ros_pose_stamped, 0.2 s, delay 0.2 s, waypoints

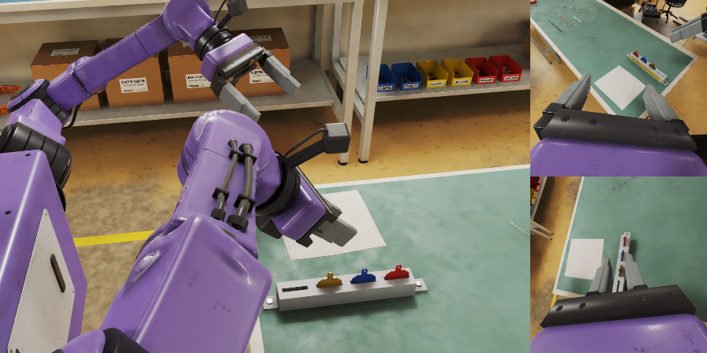R 467 67 166, 65 24 -72, 26 -96 -9, 26. L 440 356 187, 60 -64 -48, -76 -65 -8, 94. Camera 309 -398 605, 12 79 -60, 99 -16 -2
right_pose: {position: {x: 0.4675, y: 0.0668, z: 0.1659}, orientation: {x: -0.923, y: -0.105, z: -0.360, w: 0.087}}
right_gripper: {position: 0.0257}
left_pose: {position: {x: 0.4396, y: 0.3558, z: 0.1869}, orientation: {x: 0.773, y: -0.378, z: 0.475, w: 0.184}}
left_gripper: {position: 0.0940}

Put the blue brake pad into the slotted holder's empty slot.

right_pose: {position: {x: 0.4980, y: 0.0922, z: 0.1079}, orientation: {x: -0.957, y: -0.005, z: -0.290, w: 0.011}}
left_pose: {position: {x: 0.4396, y: 0.3557, z: 0.1870}, orientation: {x: 0.772, y: -0.378, z: 0.476, w: 0.184}}
